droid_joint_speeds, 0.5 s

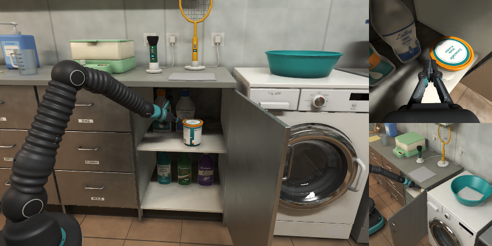R joints 32 24 102 -132 13 -43, 670 -430 614, 65 -60 -46, -68 -73 0, 0. Torso joints 92. Camera -514 -545 1035, 94 7 -34, 7 -100 0

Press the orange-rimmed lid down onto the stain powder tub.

[0.01, -0.04, -0.10, 0.61, -0.06, -0.61, 1.00, 0.000]
